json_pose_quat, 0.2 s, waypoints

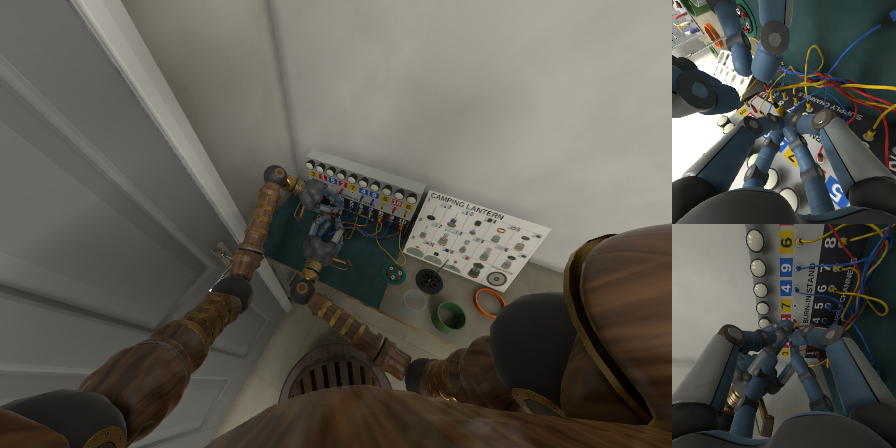R 607 -93 194, 87 -50 0, 35 61 -71, 36, tips 0 -28 179, 28 0 179, 0 28 179, -28 0 179. L 695 -134 184, -14 -79 -60, -9 61 -79, 4, tips 0 14 178, 8 -2 179, -2 -10 179, -6 2 178. Base. Head -10 54. Camera 108 -13 903, 57 -11 -81, -18 -98 0
{"right": {"position": [0.607, -0.093, 0.194], "rotation": [0.562, -0.093, 0.701, -0.429], "gripper": 0.036, "thumb": [0.000, -0.028, 0.179], "index": [0.028, 0.000, 0.179], "middle": [0.000, 0.028, 0.179], "ring": [-0.028, 0.000, 0.179]}, "left": {"position": [0.695, -0.134, 0.184], "rotation": [0.085, 0.008, -0.893, 0.441], "gripper": 0.004, "thumb": [0.000, 0.014, 0.178], "index": [0.008, -0.002, 0.179], "middle": [-0.002, -0.010, 0.179], "ring": [-0.006, 0.002, 0.178]}, "base": [0.000, 0.000, 0.000], "head": [-0.183, 0.948]}

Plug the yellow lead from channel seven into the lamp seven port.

{"right": {"position": [0.613, -0.099, 0.190], "rotation": [0.549, -0.127, 0.706, -0.429], "thumb": [0.000, -0.027, 0.179], "index": [0.027, 0.000, 0.179], "middle": [0.000, 0.027, 0.179], "ring": [-0.027, 0.000, 0.179]}, "left": {"gripper": 0.000, "thumb": [0.000, -0.016, 0.156], "index": [-0.035, 0.000, 0.140], "middle": [0.000, 0.036, 0.139], "ring": [0.035, 0.000, 0.140]}, "head": [-0.182, 0.947]}
